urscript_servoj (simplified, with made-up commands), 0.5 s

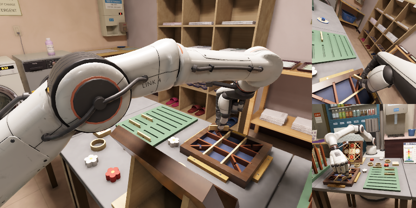R joints 15 50 48 16 75 -85, 835 -62 61, 0 7 -100, 78 62 4, 0, tips 22 55 176, 23 77 178, 9 64 89, -14 61 79, -31 59 72. Torso joints 303. Base. Camera 237 -324 416, 64 65 -40, 71 -71 -2
servoj([0.2563, 0.8642, 0.8432, 0.2734, 1.3060, -1.4770])
rq_move(255)
set_thumb([0.022, 0.055, 0.176])
set_index([0.023, 0.077, 0.178])
set_middle([0.009, 0.064, 0.089])
set_ring([-0.014, 0.061, 0.079])
set_little([-0.031, 0.059, 0.072])
set_torso([0.303])
set_base([0.000, 0.000, 0.0000])

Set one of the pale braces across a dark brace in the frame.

servoj([0.2514, 0.8702, 0.8408, 0.2610, 1.3001, -1.4689])
set_thumb([0.023, 0.064, 0.174])
set_index([0.025, 0.068, 0.175])
set_little([-0.030, 0.059, 0.073])
set_base([0.000, 0.000, 0.0001])
